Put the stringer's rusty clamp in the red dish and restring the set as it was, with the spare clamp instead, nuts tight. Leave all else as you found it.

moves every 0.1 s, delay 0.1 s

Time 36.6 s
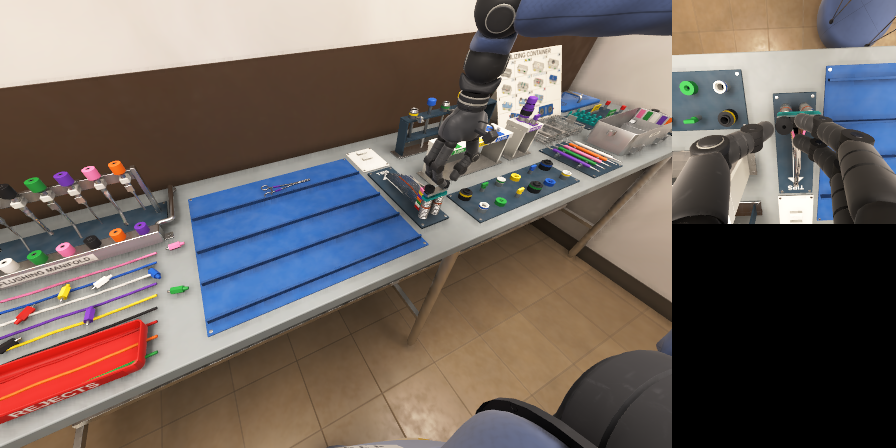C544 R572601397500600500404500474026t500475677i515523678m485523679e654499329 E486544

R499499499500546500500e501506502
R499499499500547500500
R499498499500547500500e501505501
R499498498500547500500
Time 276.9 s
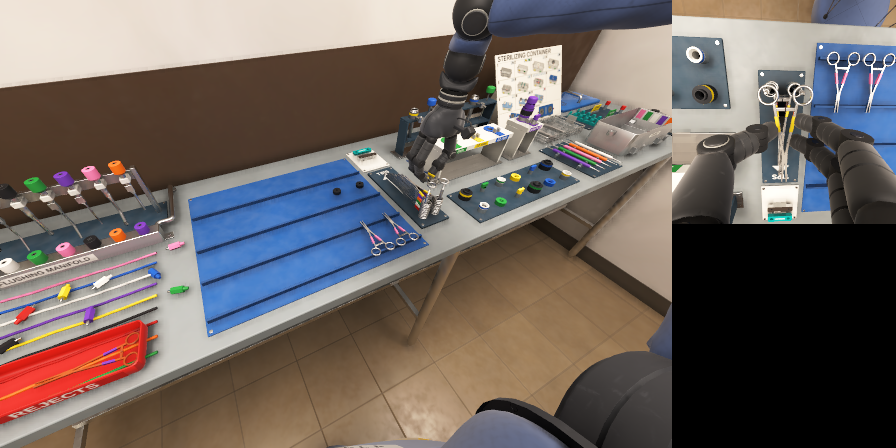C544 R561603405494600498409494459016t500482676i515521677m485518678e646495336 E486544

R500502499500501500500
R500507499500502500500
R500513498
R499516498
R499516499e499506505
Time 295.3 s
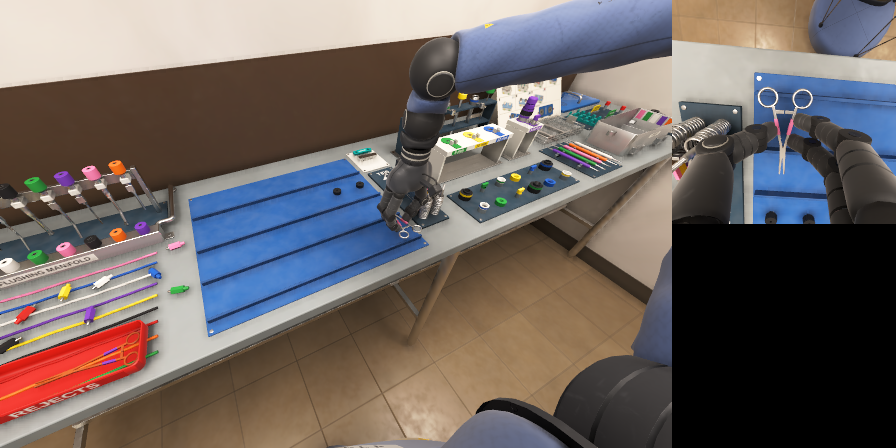C544 R541620377500600500411500454014t500481676i515520678m485514678e639501346 E486544

hold
R500493500
R502487502
R505479507
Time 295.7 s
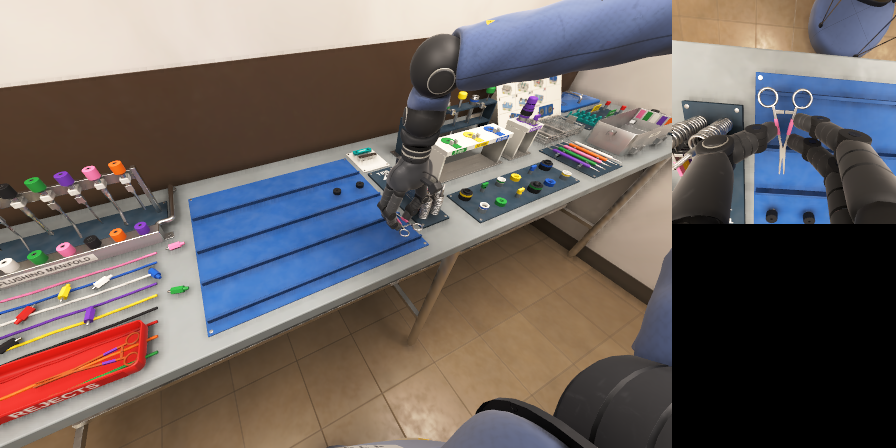C544 R542619377500600499411500454014t500481676i515520678m485514678e639500345 E486544

R509472512500501500500
R514466517e510491486
R517464522500501500500e509490486
R519469526500501500500e508494489
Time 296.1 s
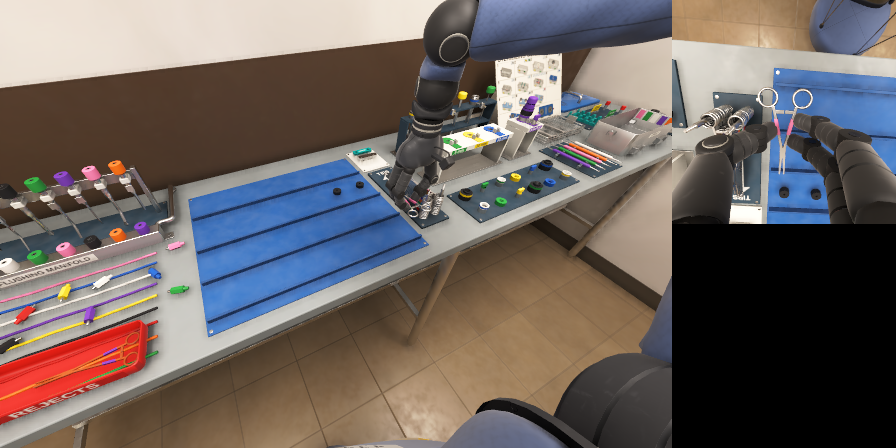C544 R548604386499600499411499455014t500481676i515520678m485514678e643496339 E486544

R522477530500501500500e506498493
R524488532500502500500e505502496
R524499531
R518506523
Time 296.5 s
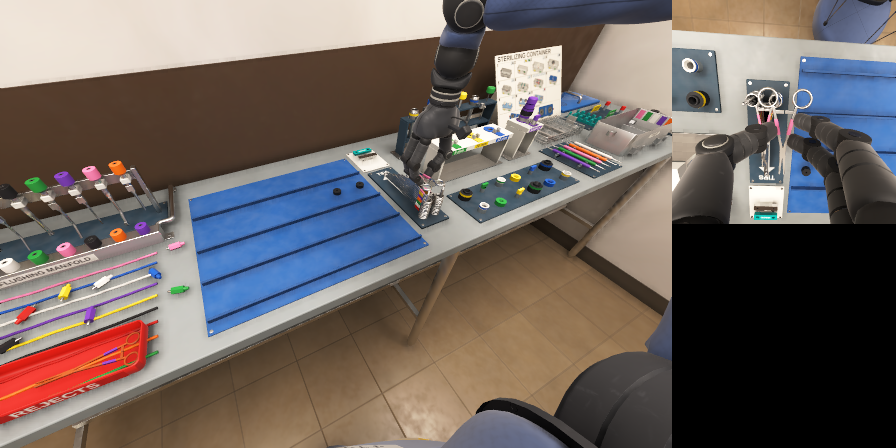C544 R557598398498600498410498456014t500481676i515520678m485514678e645495337 E486544

R511508514
R505507506501501499500
R501504501
R499502499
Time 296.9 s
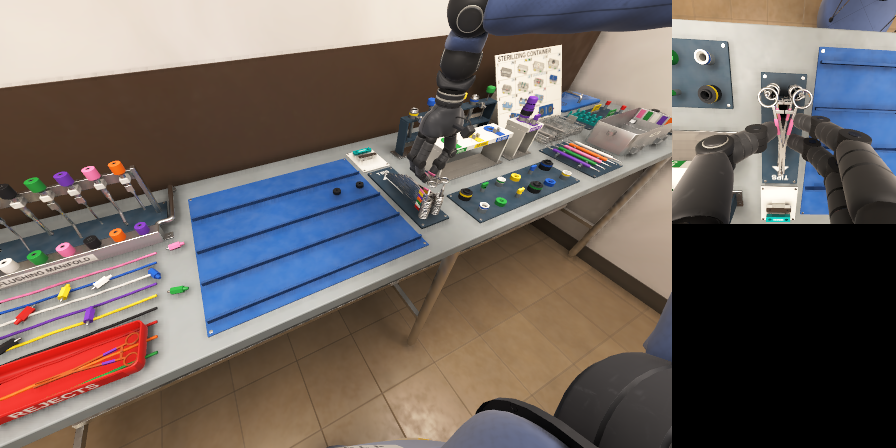C544 R561602404499600499410498457014t500481676i515520678m485514678e646498338 E486544

hold
hold
hold
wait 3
R499503498
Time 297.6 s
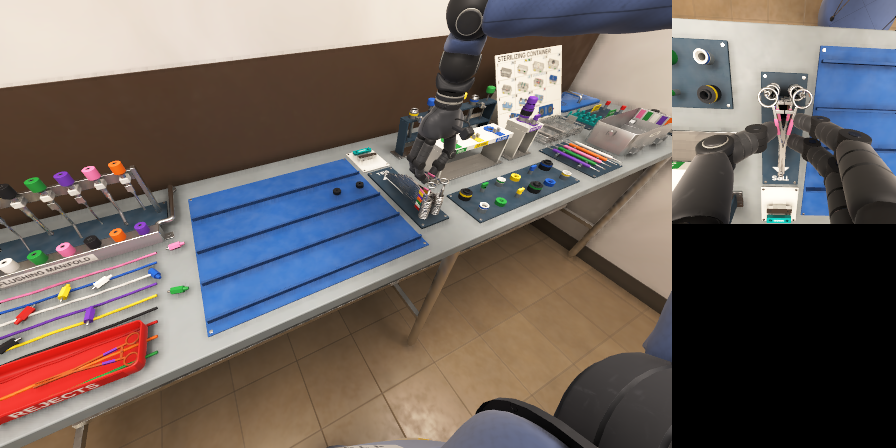C544 R561603404499600499410498457014t500481676i515520678m485514678e646498338 E486544

R499508498501500500500
R499513498
R500516499e501507503
R499514499
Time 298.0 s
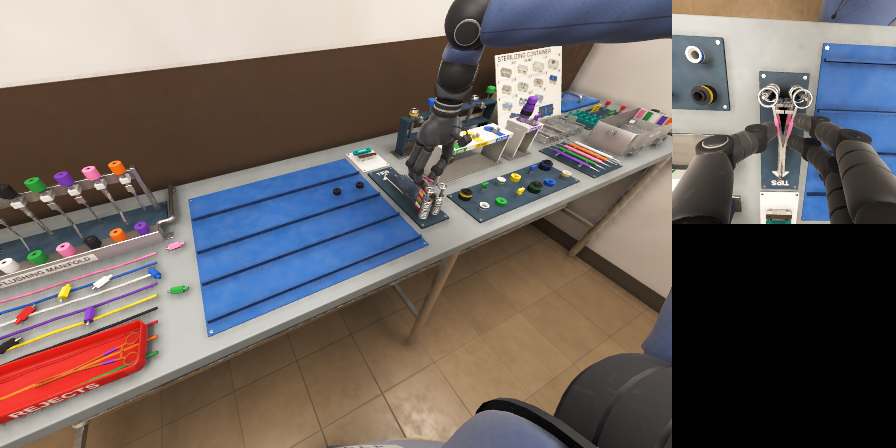C544 R561608404499600499410499457014t500481676i515520678m485514678e646500339 E486544

R499510498
R499507498
R499504499
R499501499
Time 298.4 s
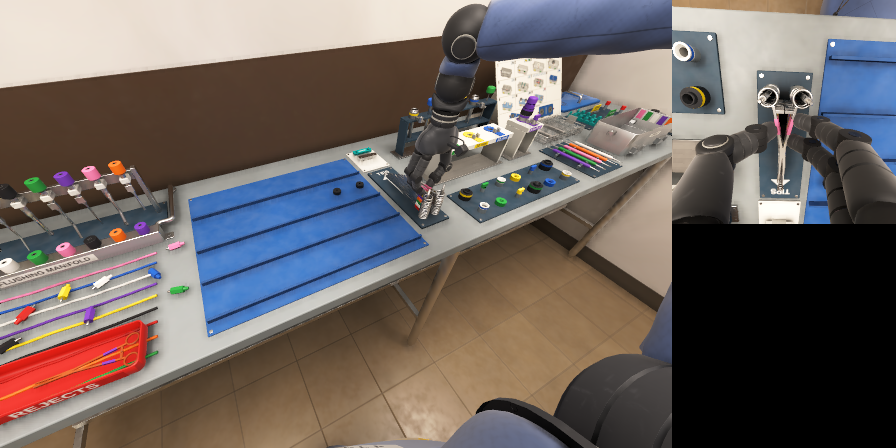C544 R561613404499600500410499457014t500481676i515520678m485514678e646502340 E486544

hold
hold
Rt500507498i500494498m500496499
Rt500502499i500498499m500499499
Rt500499500i500501500m500501500
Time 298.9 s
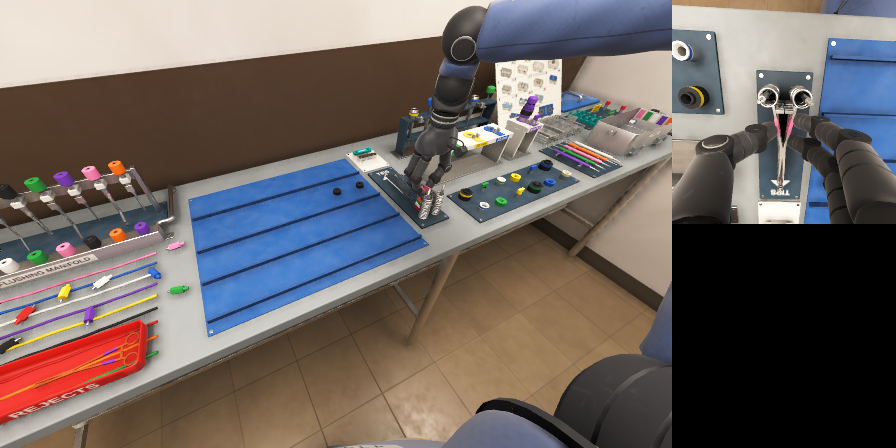C544 R561613404499600500410499457015t500480676i515520678m485515678e646502340 E486544

Rt500498500i500502500m500502500
Rt500497500i500503500m500503500
Rt500496500i500504500m500504500
Rt500489500i500511500m500515500
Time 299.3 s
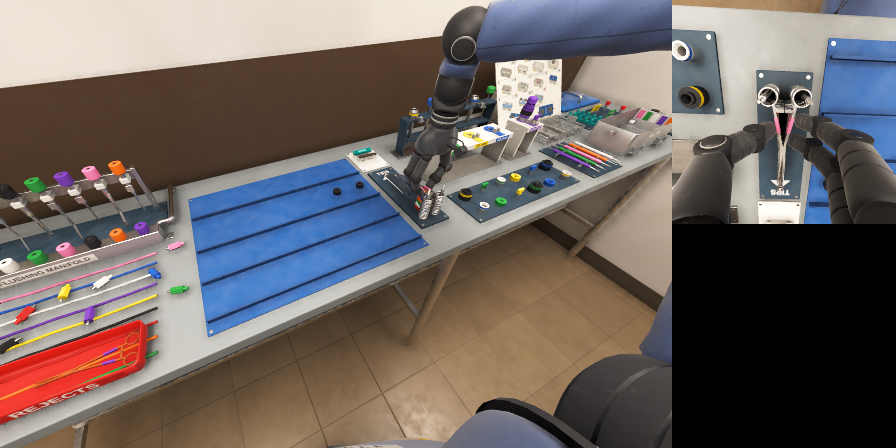C544 R561613404499600500410499457022t500477677i515524678m485518678e646502340 E486544

Rt500481500i500519500m500522500
Rt500476500i500524500m500527500
Rt500477500i500522500m500524500
Ri500513500m500516500
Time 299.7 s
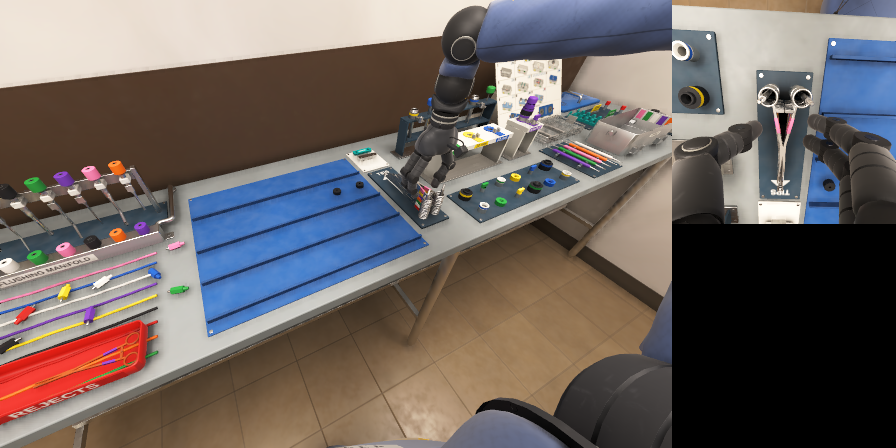C544 R561613404499600500410499457065t500456677i515544678m485541678e646502340 E486544

hold
hold
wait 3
R499497499
R499492499
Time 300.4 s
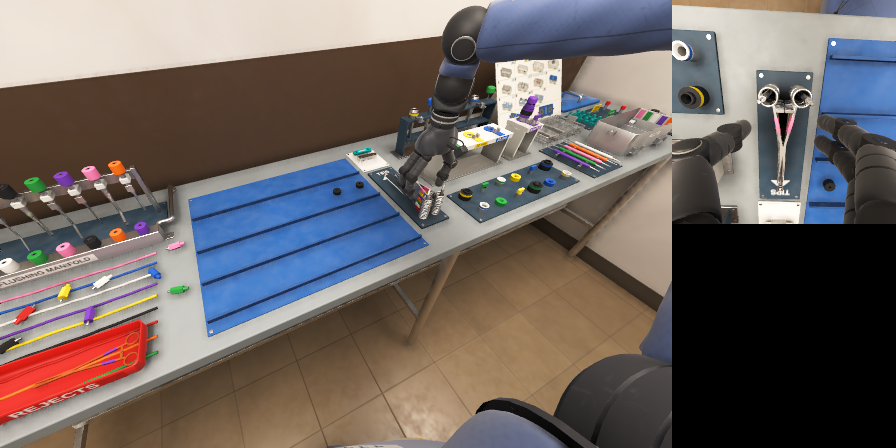C544 R561613404499600500410499457086t500445677i515553678m485553678e646502340 E486544

R499484498
R499474498
R499467499e498487494
R497467505e493485498
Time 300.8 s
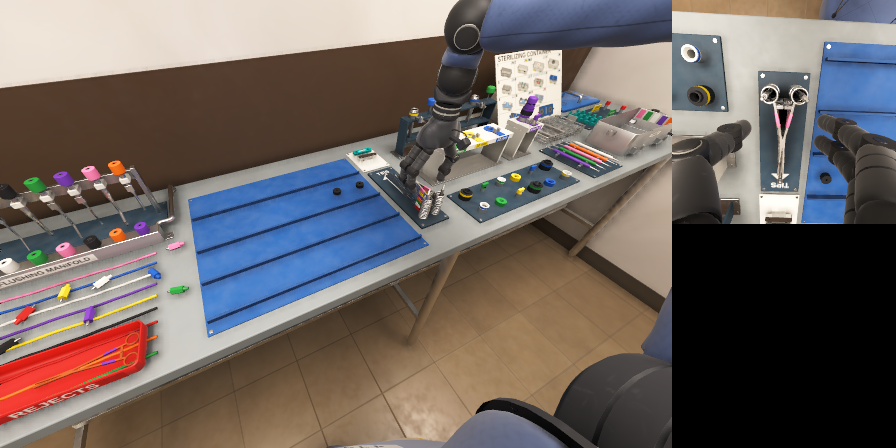C544 R561607404499600500410499457086t500445677i515553678m485553678e646500338 E486544

R493471512e488486504
R486484527500501500500e476489516
R479498540500502500500e466494526
R476506546500503499500e461498531
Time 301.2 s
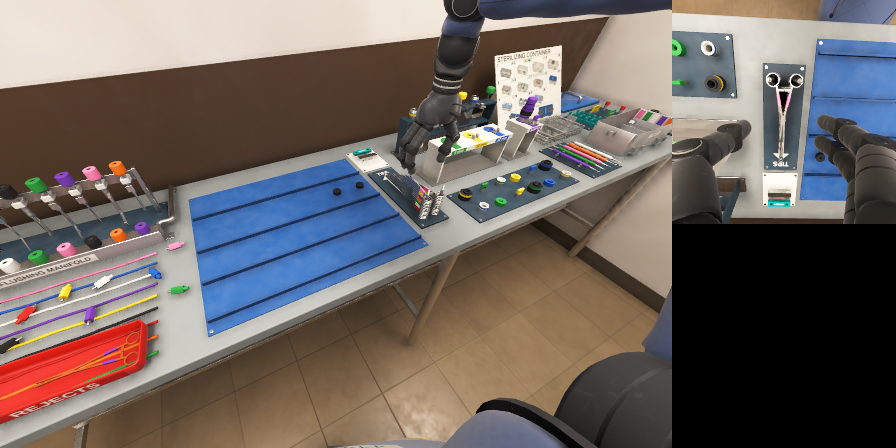C544 R558596411498600500409498458086t500445677i515553678m485553678e640493341 E486544

R477508547e461501531
R477509546501502500500e461504530
R477511545502503500500e460507529
R477512545e458510529
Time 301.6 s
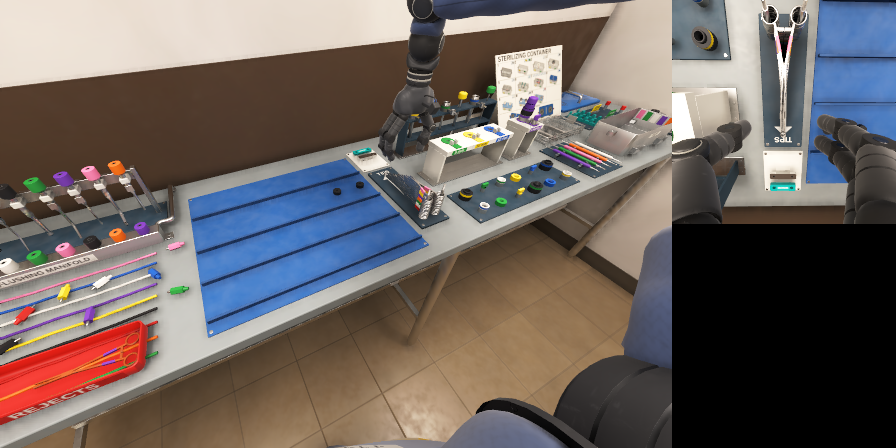C545 R548599431499600498408498461086t500445677i515553678m485553678e622492353 E486544

R476511546502502500500e456511528
R476511546501503500500
R477512546
R477512546502502499500
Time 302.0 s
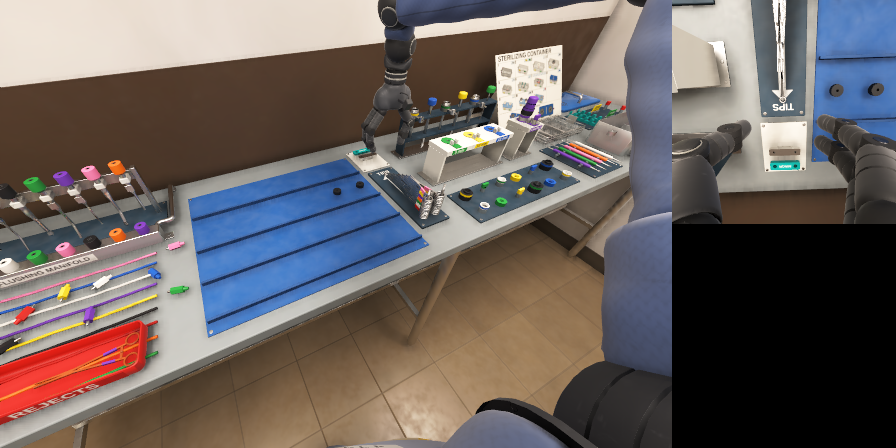C545 R538605452499600498406499465086t500445677i515553678m485553678e601496366 E486544

R478512546502503499500e445520523
R477512544
R478513542502502500500
R484517531
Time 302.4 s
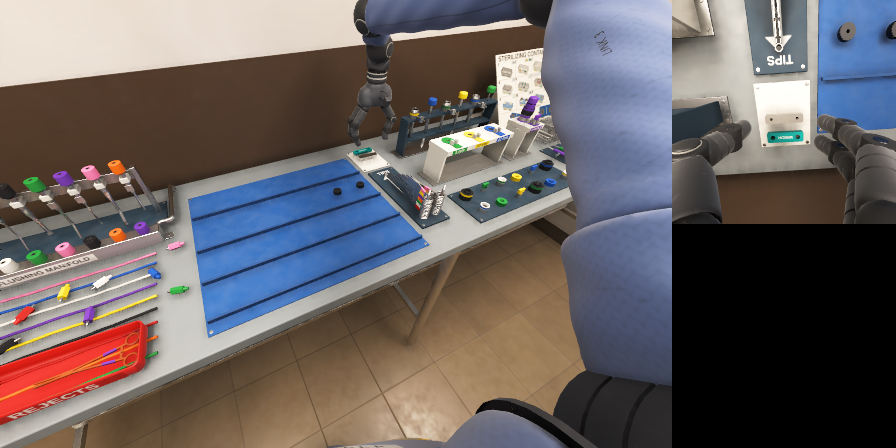C545 R528611473499600498405499468086t500445677i515553678m485553678e577504375 E486544

R491519518502501499500
R497514507
R499508501
hold
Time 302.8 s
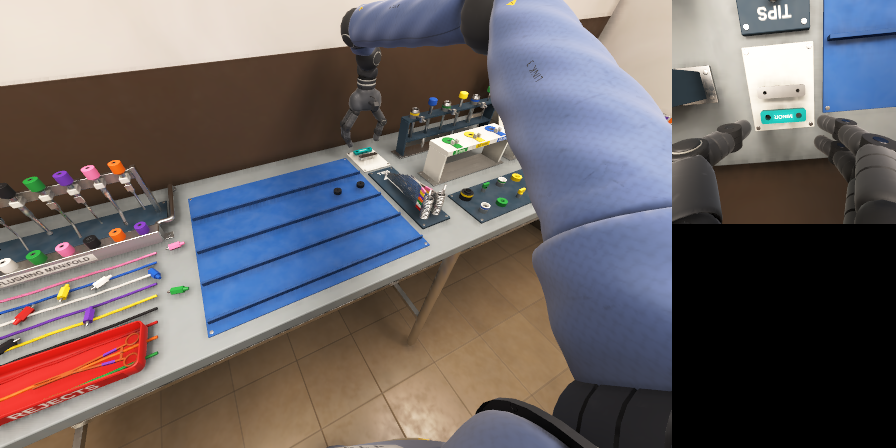C545 R523619482500600499405500470086t500445677i515553678m485553678e564513380 E486544

hold
hold
hold
hold
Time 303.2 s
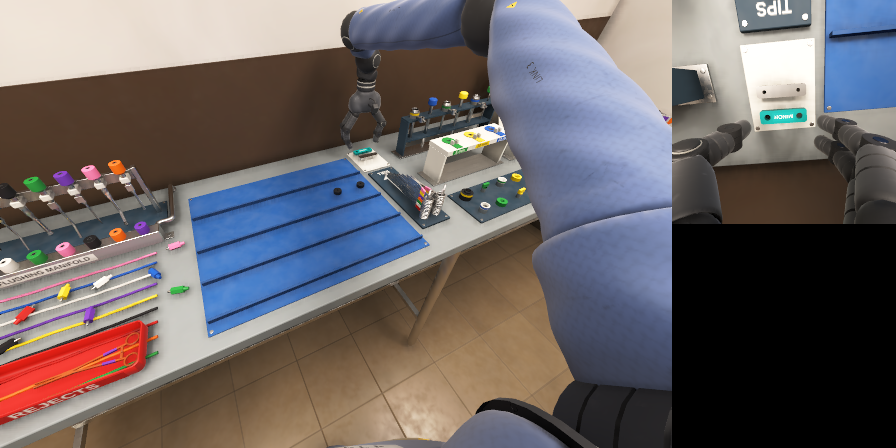C545 R523620483500600500405500470086t500445677i515553678m485553678e564513380 E486544

R500499498
hold
hold
hold
R500504498500501500500
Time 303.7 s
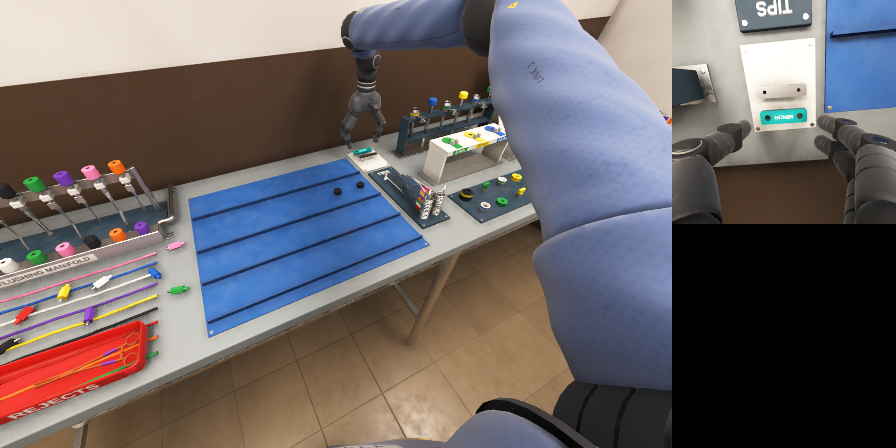C545 R523620483500600500405500470086t500445677i515553678m485553678e564513380 E486544

R501510498
R501515499500501500500
R500515499
R499511498
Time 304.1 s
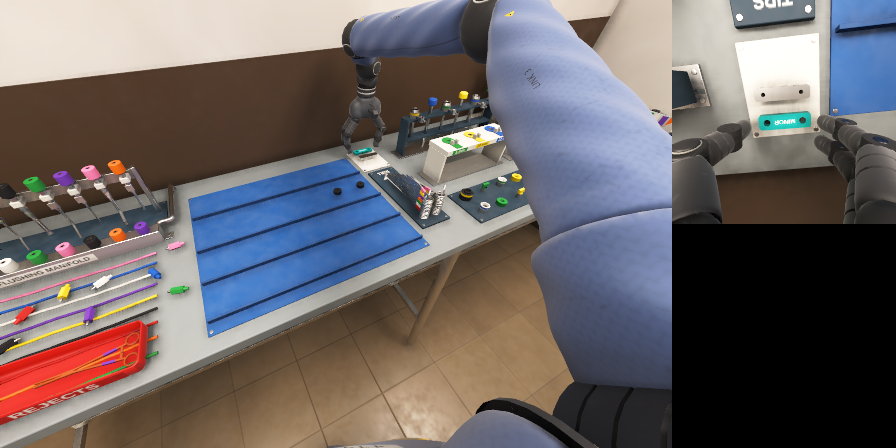C545 R523626483500600500404500471086t500445677i515553678m485553678e565516381 E486544

R500506498
R500502498
hold
hold
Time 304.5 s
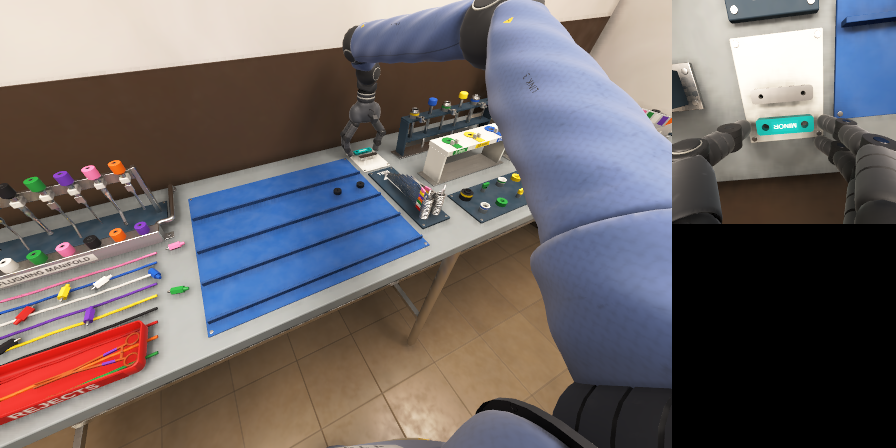C545 R523628483500600500404500471086t500445677i515553678m485553678e566518381 E486544

Rt500508500i500492500m500492500
Rt500512500i500488500m500488500
Rt500512500m500488500
Rt500501500i500499500m500499500
Rt500503499i500496499m500500499
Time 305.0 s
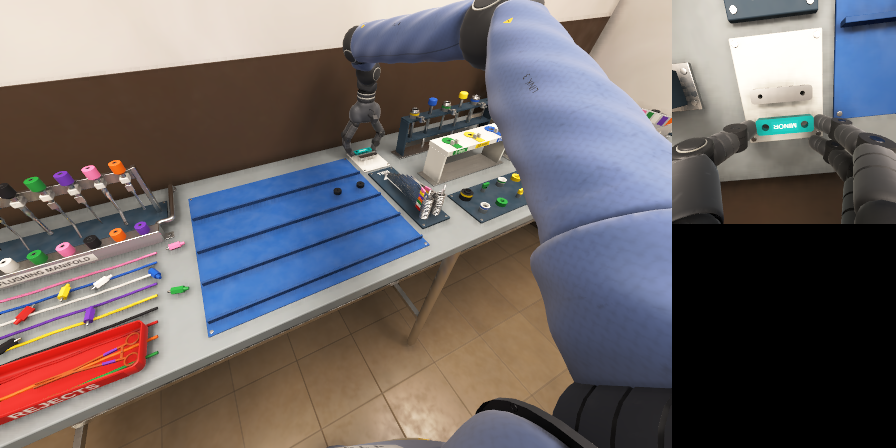C545 R523628483499600500404499471069t500454677i515546678m485544678e566518382 E486544

Rt500507498i500493499m500498499
Rt500509498i500492499m500494499
hold
R499496498t500509499i500488499m500494500
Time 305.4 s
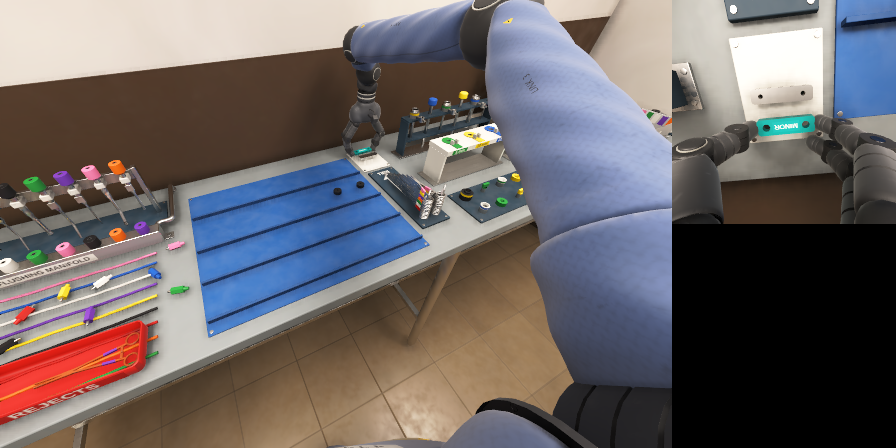C545 R523628483500600500404499471065t500456676i515547678m485540677e566518381 E486544

R499492498t500509499
R499487498t500510499i500487499m500496500
R500482498
R500483498e491496500
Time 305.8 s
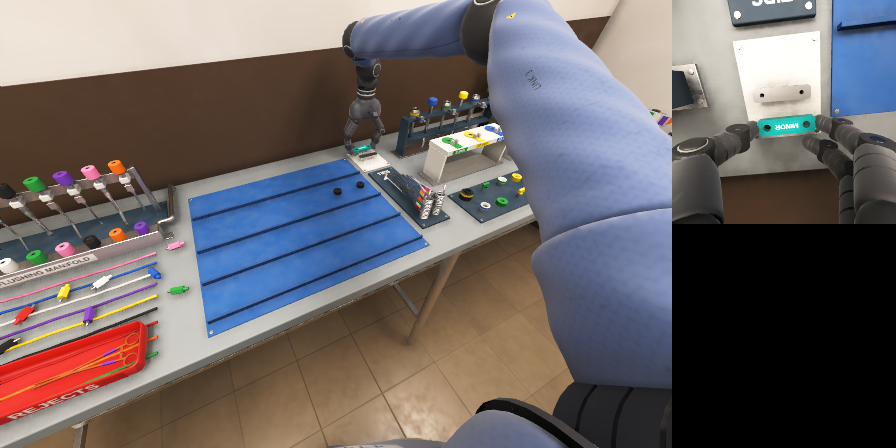C545 R523624483500600500404500471061t500457676i515548678m485535677e566516381 E486544

R499489498e491498500
R499494499
hold
R500498498
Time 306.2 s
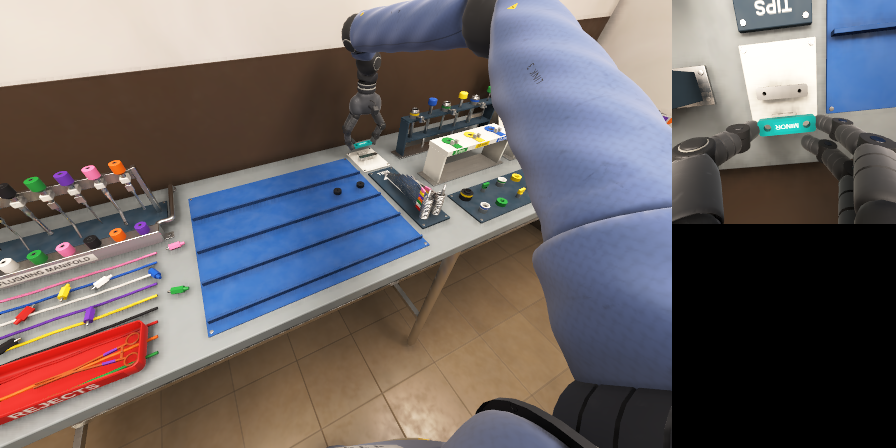C545 R523621483500600500404500471061t500458676i515548678m485534677e565514380 E486544

hold
hold
hold
R499492498
R500485497
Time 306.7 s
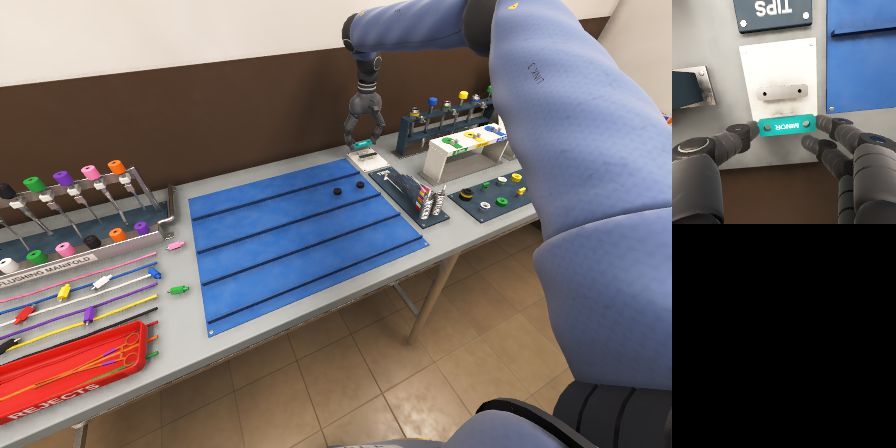C545 R523621483500600500404500471061t500458676i515548678m485534677e565513380 E486544

R504477489
R510473478
R516476466
R520485458
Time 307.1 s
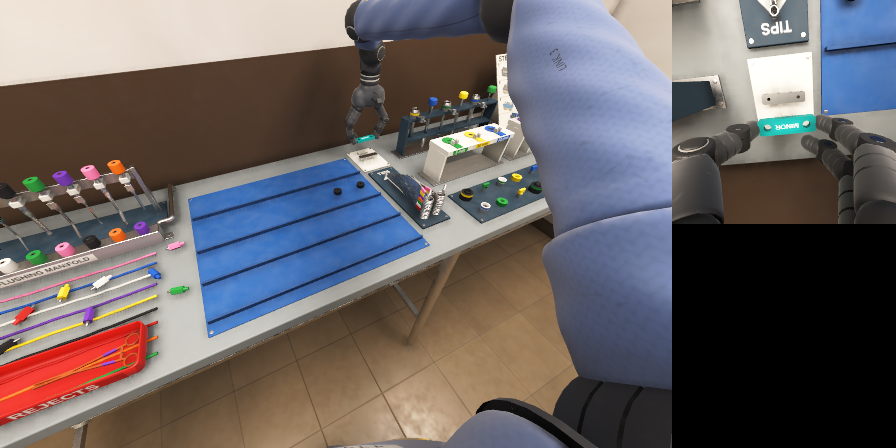C545 R526613478500600500404500471061t500458676i515548678m485534677e572507377 E486544

R522489455499501501500e550486483
R522490454
R521489454
R521489454
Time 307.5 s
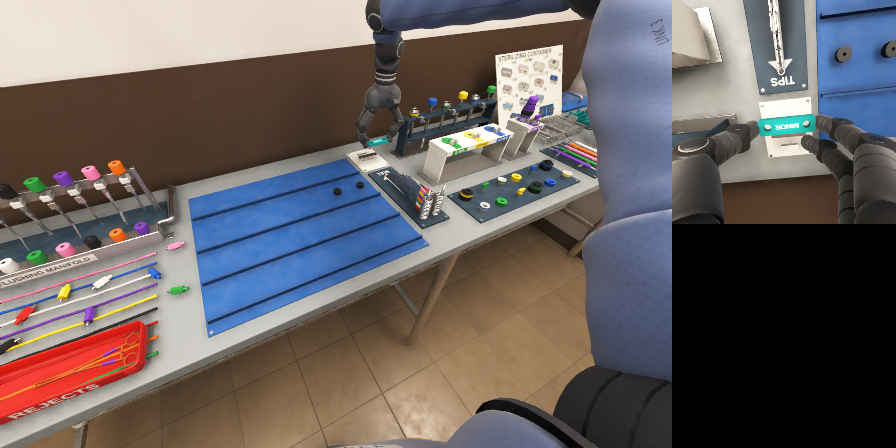C545 R535607459500600501404500472061t500458676i515548678m485534677e596499369 E486544

R521488454e540494479
R521489454e537494478
R521489454e537497478
R522489454e537500477
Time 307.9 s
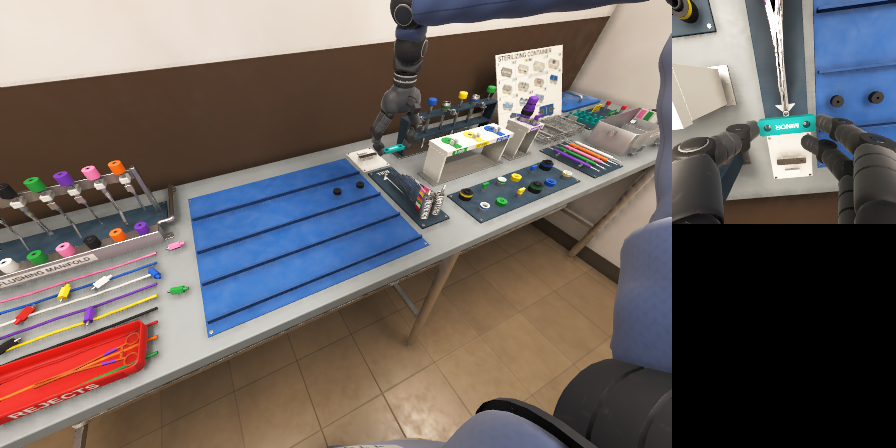C545 R545602440499600501404500472061t500458676i515548678m485534677e617495358 E486544

R522489454e536501476
R522490454e535503475
R521492454e535505475
R521495454e534508475
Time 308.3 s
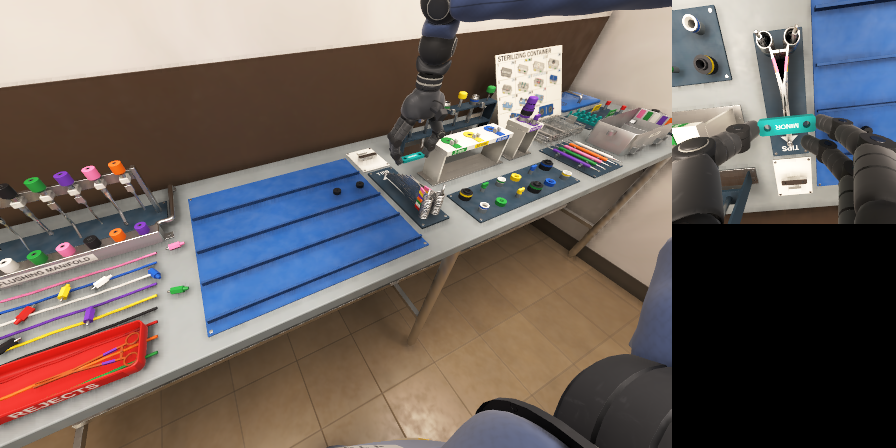C545 R555598420499600501404500472061t500458676i515548678m485534677e634494346 E486544

R521499456e532511476
R519503460e529514479
R514508470e521514486
R508512481
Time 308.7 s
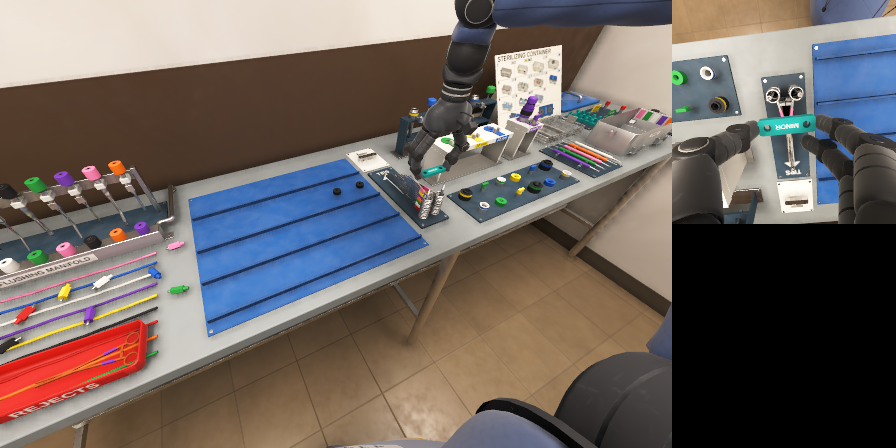C544 R565599400499600501404500472061t500458676i515548678m485534677e651500333 E486544

R503511491
R500507497
hold
R499499498
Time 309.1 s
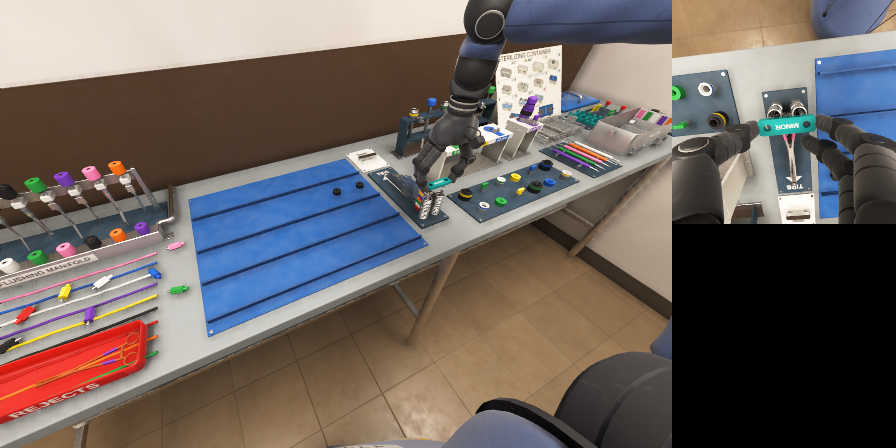C544 R567603397499600500404500472061t500458676i515548678m485534677e653502333 E486544

hold
hold
hold
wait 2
R499499499
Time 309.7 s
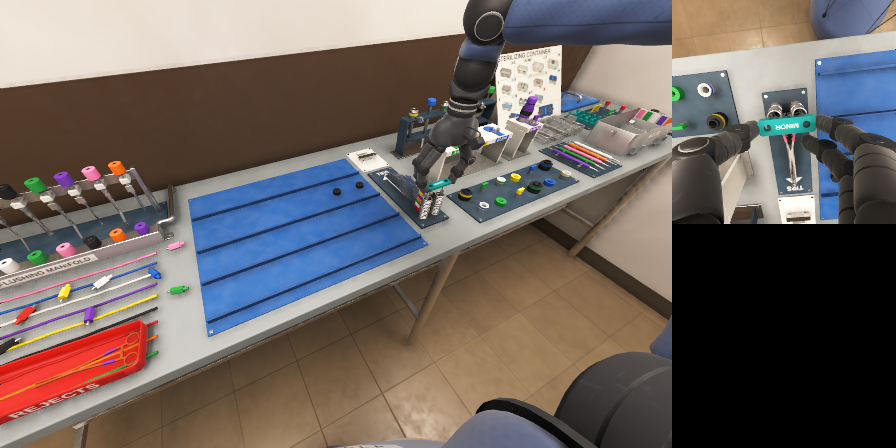C544 R567603396500600500404500472061t500458676i515548678m485534677e653502333 E486544

R499501498
R498503498
R499504499
R499503499
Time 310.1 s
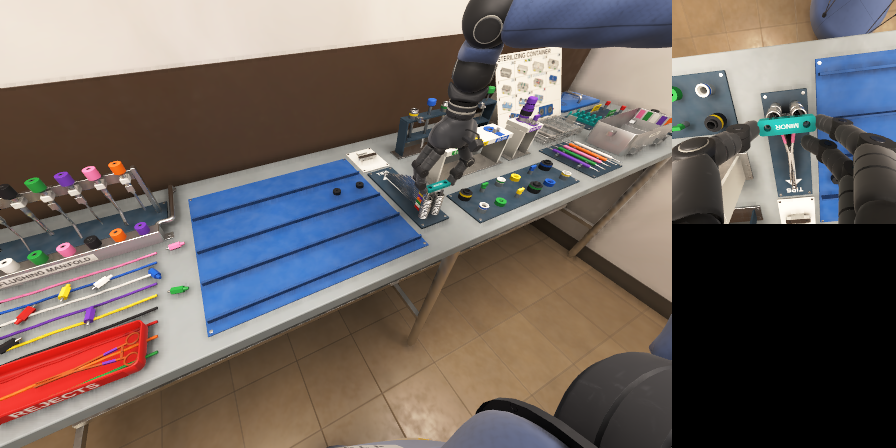C544 R567605396500600500404500472061t500458676i515548678m485534677e653503333 E486544

R499503499
R499504498
R499504498
R499504499
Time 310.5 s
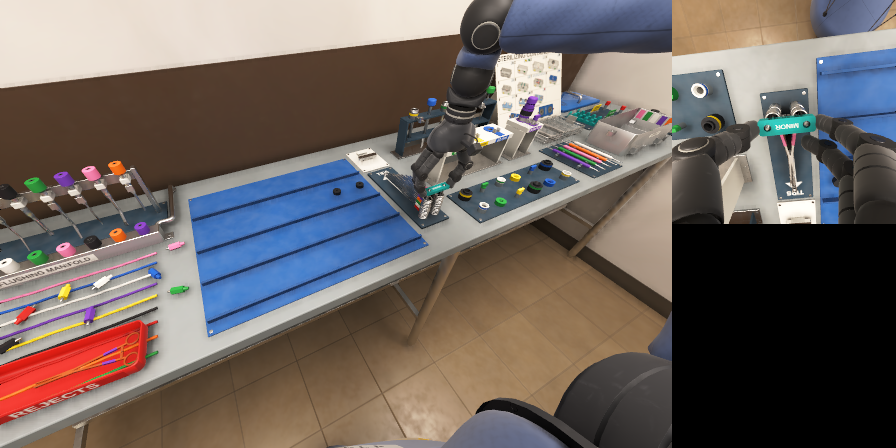C544 R566607396500600500404500472061t500458676i515548678m485534677e653504334 E486544

R500504499
R500504498
R499503498
R499503499
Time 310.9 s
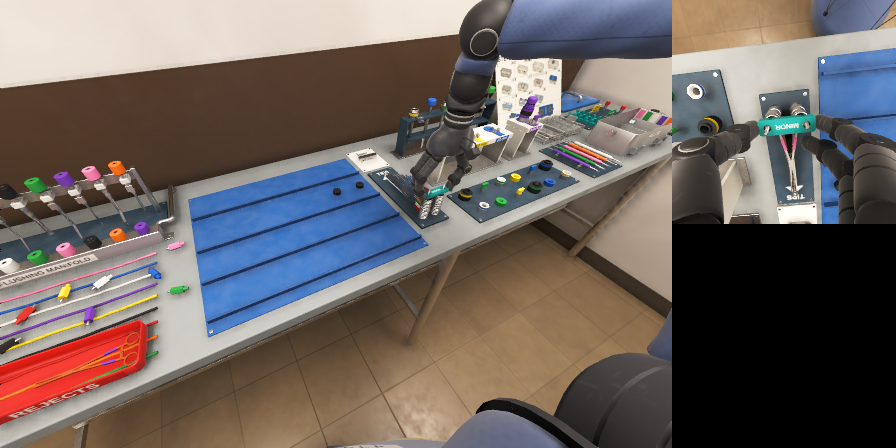C544 R567610396500600500404500472061t500458676i515548678m485534677e653505334 E486544

R499503499
R499503499e500501500
R499503499
R499502499
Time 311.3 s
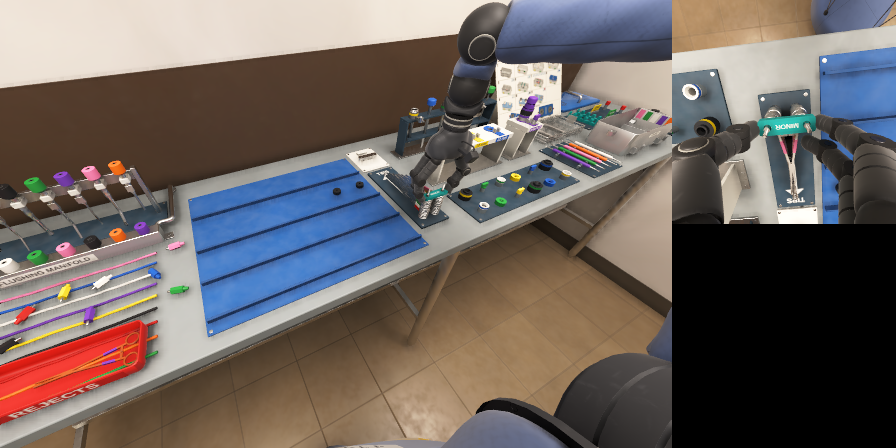C544 R566612396500600500404500472061t500458676i515548678m485534677e653505334 E486544

hold
R499498499
hold
R500499499
hold
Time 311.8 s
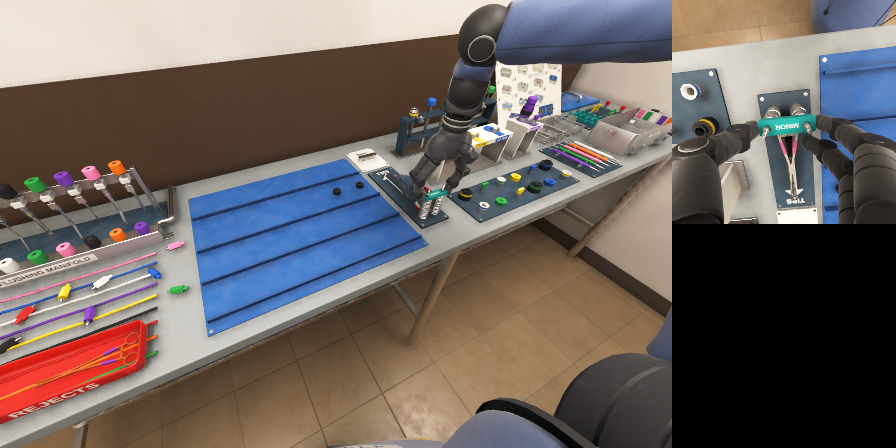C544 R566612397499600500404499472061t500458676i515548678m485534677e653505335 E486544

hold
R499499498
Rt500507500
Rt500503500i500494500
Rt500500499i500501500
Rt500499499i500502500m500502500
Rt500497500i500503500m500504500
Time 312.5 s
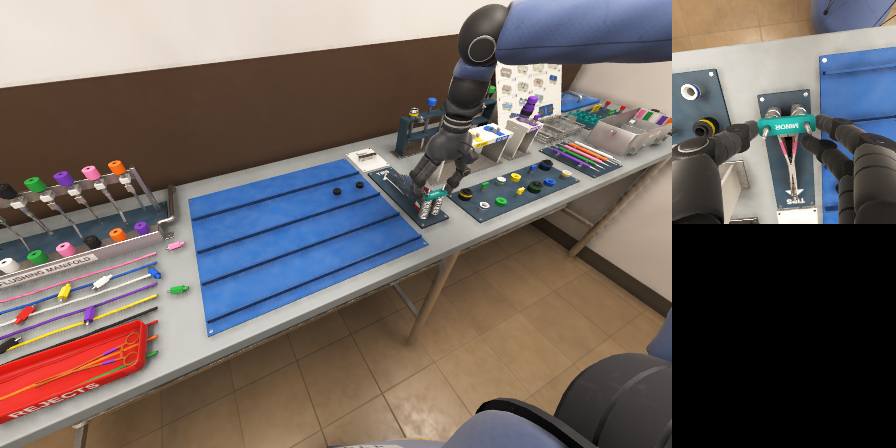C544 R567612396499600500404499472063t500456676i515549678m485534677e653506334 E486544

Rt500496500i500504500m500505500
Rt500491500i500509500m500516500
Rt500491500i500507500m500515501
Ri500502500m500512501
